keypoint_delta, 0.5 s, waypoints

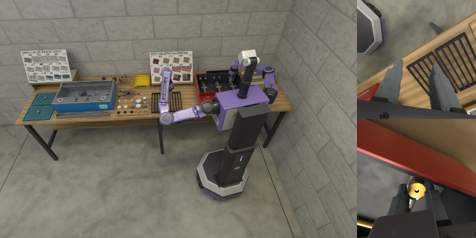R 527 1350 1685, 0 100 0, 79 0 61, 26. L -88 1130 1232, 0 100 0, -77 0 64, 40. Base. Camera 1445, 0 76 66, 100 0 0

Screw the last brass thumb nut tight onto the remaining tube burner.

R500499499500500548499501453 L500500500
